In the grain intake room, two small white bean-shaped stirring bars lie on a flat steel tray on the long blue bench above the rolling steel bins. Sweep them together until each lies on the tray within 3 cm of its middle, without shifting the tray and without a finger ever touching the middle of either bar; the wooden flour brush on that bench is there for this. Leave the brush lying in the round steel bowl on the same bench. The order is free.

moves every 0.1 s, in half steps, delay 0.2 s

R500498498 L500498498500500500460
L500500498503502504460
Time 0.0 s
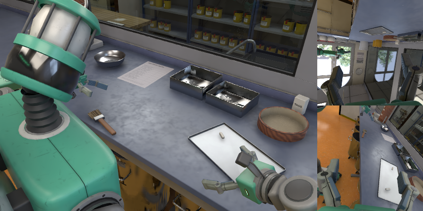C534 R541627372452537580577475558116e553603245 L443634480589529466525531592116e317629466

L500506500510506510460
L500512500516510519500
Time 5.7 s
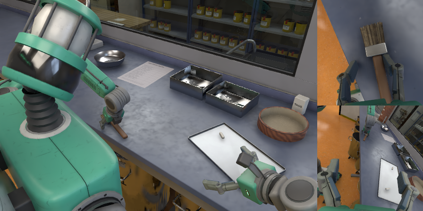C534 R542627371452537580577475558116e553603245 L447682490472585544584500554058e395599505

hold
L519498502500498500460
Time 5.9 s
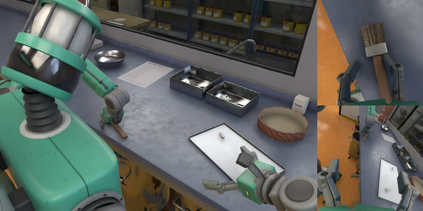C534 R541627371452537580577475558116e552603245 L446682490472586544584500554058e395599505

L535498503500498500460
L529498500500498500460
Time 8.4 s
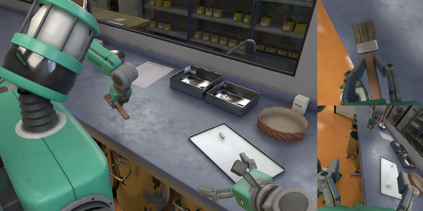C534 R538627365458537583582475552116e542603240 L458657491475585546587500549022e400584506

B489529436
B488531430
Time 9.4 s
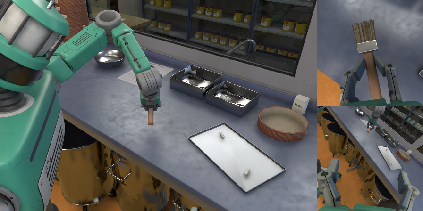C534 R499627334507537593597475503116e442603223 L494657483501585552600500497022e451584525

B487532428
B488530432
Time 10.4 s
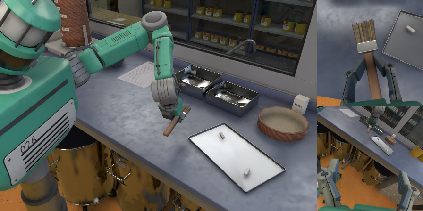C534 R461627327544537582590475463116e360604251 L518657464523585547590500457022e498584519

hold
hold
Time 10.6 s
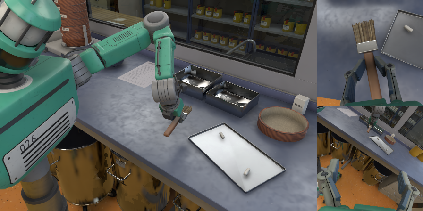C534 R461627327545537581589475462116e357604253 L518657464523585547590500456022e499584519

hold
hold
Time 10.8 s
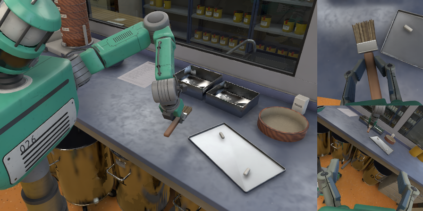C534 R461627326545537581589475462116e357604253 L518657463523585547590500456022e499584519

hold
L514496487492496500500
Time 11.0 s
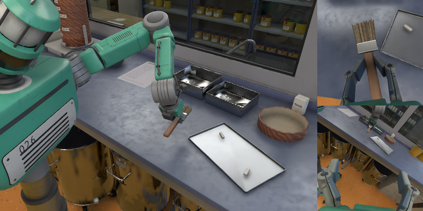C534 R460627326545537581589475462116e357604253 L518657463523585547590500456022e499584519

L533492471482490502500
L548490455474486503500
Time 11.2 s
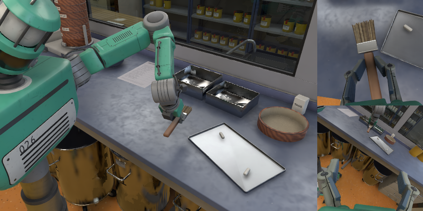C534 R460627326545537581589475462116e357604253 L518657463523585546590500456022e499584519

L556490447470484502500e510512490
L560490445468484503500
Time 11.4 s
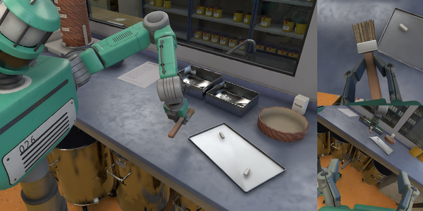C534 R460627326545537581589475462116e357604253 L523656459520589541592497460022e499584518

L560490445466484503500
L561488442465484501500
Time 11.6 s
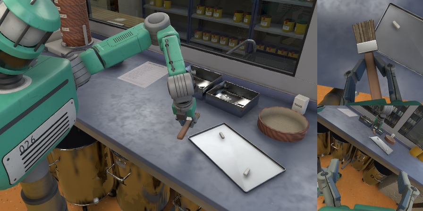C534 R460627326545537581589475462116e357604253 L529655453517593532594495467022e500585517

L561488442465484501500e513518483
L561488442466484503500e514522481
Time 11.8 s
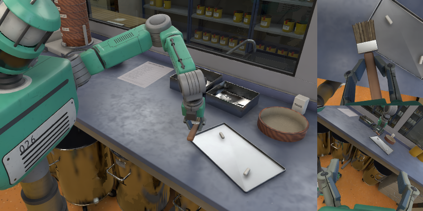C534 R461627326545537581589475462116e357603253 L536654447513597521596492473022e502586515

L560490445466484503500e515520476
L560488445467482501500e515518474
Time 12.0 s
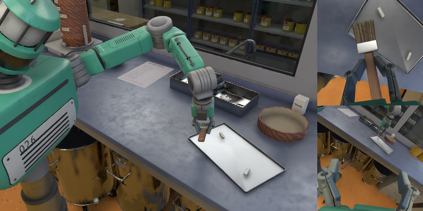C534 R460627326545537581589475462116e357604253 L542653440511599510598491480022e503587513

L561486442467482501500e516520470
L561488442465484501500e516520468
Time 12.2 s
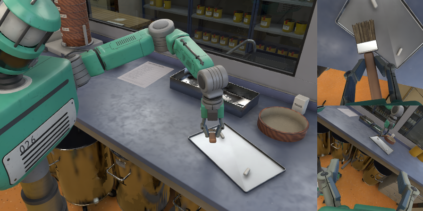C534 R461627326545537581589475462116e357604253 L549652434510600499599490488022e504589511

L561488442466484503500e515522466
L561488442466482503500e517530464
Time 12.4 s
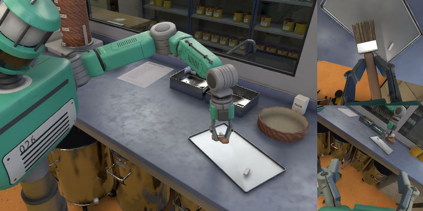C534 R460627326545537581589475462116e356604253 L556651428509599488599490495022e506591508

L559488443465482501500
L562488444465482501500
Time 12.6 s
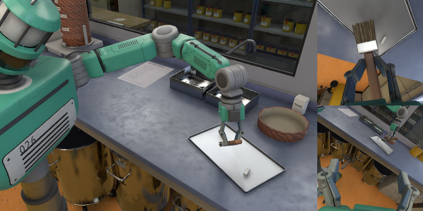C534 R461627326545537581589475462116e356604253 L562650421508597476600492502022e507593504

L562488444467482501500
L560492445468482503500
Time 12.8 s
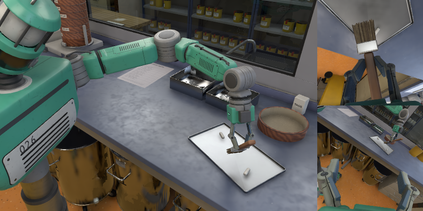C534 R461627326545537581589475462116e356604253 L569649415509593465599494510022e509596501

L554500448470484502500e511540453
L536516466480490500500e509542465
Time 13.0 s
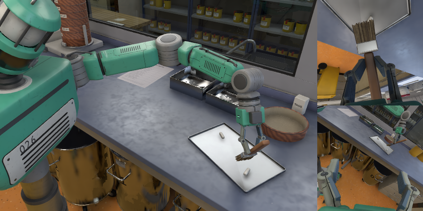C534 R461627326545537581589475462116e356604253 L576648409511589455598496517022e511598496

L515530485489496498500
L502522498496498499500
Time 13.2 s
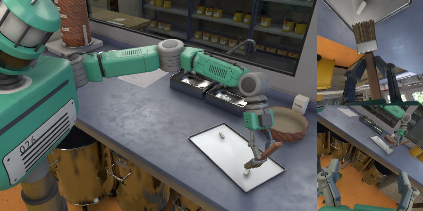C534 R461627326545537581589475462116e356604253 L581649403512584447597500522022e512602491

hold
L496498503
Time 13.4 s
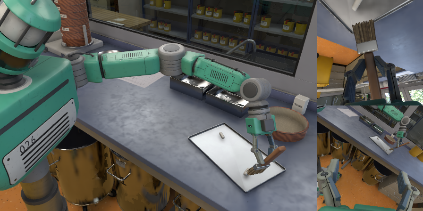C534 R461627326545537581589475462116e356604253 L583653402513583445597500523022e512605490

hold
L498500502
L496510503
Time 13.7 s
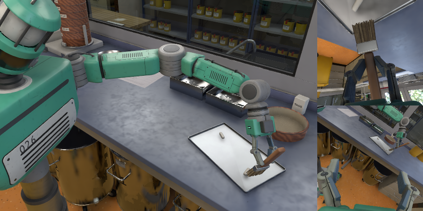C534 R460627326545537581589475462116e356604253 L583653402513583445597500524022e512606490

L496522501
L496528501
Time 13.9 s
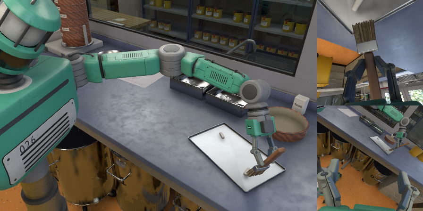C534 R461627326545537581589475462116e356604253 L583653402513583445597500524022e512606490

L496524503
L493512518
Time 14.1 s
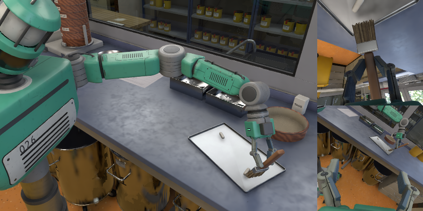C534 R460627326545537581589475462116e356604253 L582656402513583446597500524022e512607490

L491502535
L489496547
